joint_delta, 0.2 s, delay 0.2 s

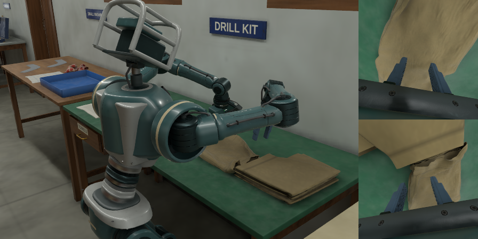R joints 97 26 -98 75 -72 83 -36, 526 -94 928, -10 18 -98, -99 10 12, 50. L joints 108 22 -113 96 94 -78 -20, 490 100 913, 15 15 -98, -99 3 -15, 47. Torso joints 340. Base. Camera -523 -1006 1519, 54 76 -35, 81 -59 -4

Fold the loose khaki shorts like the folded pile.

R475479506464505489451500 L507391509547512481645499 B500500500
